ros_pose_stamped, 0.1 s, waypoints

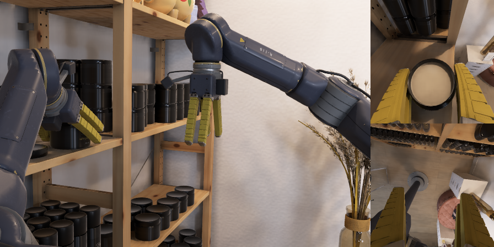R 585 0 1412, 0 0 -100, 53 -85 0, 110. L 774 237 1421, 60 -56 -57, -68 -73 0, 93. Camera -64 588 1559, 77 -63 -12, -63 -78 2
right_pose: {position: {x: 0.5848, y: -0.0001, z: 1.4119}, orientation: {x: 0.961, y: 0.275, z: 0.000, w: 0.001}}
right_gripper: {position: 0.1101}
left_pose: {position: {x: 0.7739, y: 0.2373, z: 1.4206}, orientation: {x: 0.825, y: -0.325, z: 0.430, w: 0.169}}
left_gripper: {position: 0.0926}

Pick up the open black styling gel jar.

right_pose: {position: {x: 0.5845, y: -0.0007, z: 1.4120}, orientation: {x: 0.961, y: 0.275, z: 0.002, w: 0.001}}
left_pose: {position: {x: 0.7740, y: 0.2376, z: 1.4211}, orientation: {x: 0.825, y: -0.327, z: 0.429, w: 0.168}}
left_gripper: {position: 0.1057}
